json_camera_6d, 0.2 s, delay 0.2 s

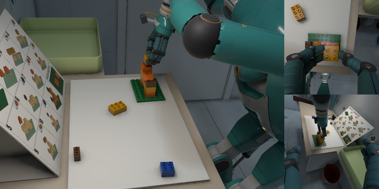R 96 -411 1080, -38 79 -49, -86 -49 -13, 126, tips 0 -75 146, 12 74 147, -12 74 147. L 27 -125 981, -35 81 47, -21 -56 80, 26, tips 0 21 145, 12 -22 147, -12 -22 147. Base. Camera 586, 6 -81 -58
{"right": {"position": [0.096, -0.411, 1.080], "rotation": [0.343, -0.368, -0.864, -0.861, -0.491, -0.133], "gripper": 0.126, "thumb": [0.000, -0.075, 0.146], "index": [0.012, 0.074, 0.147], "middle": [-0.012, 0.074, 0.147]}, "left": {"position": [0.027, -0.125, 0.981], "rotation": [-0.913, -0.186, -0.364, -0.207, -0.559, 0.803], "gripper": 0.026, "thumb": [0.000, 0.021, 0.145], "index": [0.012, -0.022, 0.147], "middle": [-0.012, -0.022, 0.147]}, "base": [0.000, 0.000, 0.000]}

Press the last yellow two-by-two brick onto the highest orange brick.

{"right": {"position": [0.096, -0.411, 1.080], "rotation": [0.343, -0.368, -0.864, -0.861, -0.491, -0.132], "gripper": 0.126, "thumb": [0.000, -0.075, 0.146], "index": [0.012, 0.074, 0.147], "middle": [-0.012, 0.074, 0.147]}, "left": {"position": [0.027, -0.125, 0.981], "rotation": [-0.913, -0.186, -0.364, -0.205, -0.560, 0.802], "gripper": 0.011, "thumb": [0.000, 0.001, 0.136], "index": [0.012, -0.004, 0.141], "middle": [-0.012, -0.004, 0.141]}, "base": [0.000, 0.000, 0.000]}
